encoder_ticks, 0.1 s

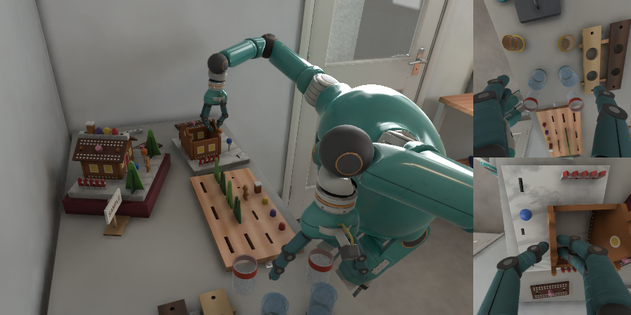R joints 130 94 -95 115 105 -82 28, 469 -308 96, 7 3 -100, 95 31 7, 11, tips 0 -14 146, 12 15 147, -12 14 147. L joints 142 118 -93 104 -73 109 13, 377 492 193, 1 0 -100, 100 -7 1, 126, tips 0 75 145, 12 -74 147, -12 -74 147. Torso joints 377. Base. Camera 593 865 652, -16 -85 -51, -99 17 3
3532,3121,964,3357,3248,1118,2366,11,0,-14,146,12,15,147,-12,14,147,3664,3394,993,3236,1217,3287,2198,126,0,75,145,12,-74,147,-12,-74,147,377,0,0,2048

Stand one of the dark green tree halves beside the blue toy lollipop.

3532,3121,964,3357,3248,1118,2367,16,0,-16,146,12,17,147,-12,16,147,3664,3394,993,3236,1217,3287,2198,126,0,75,145,12,-74,147,-12,-74,147,377,0,0,2048
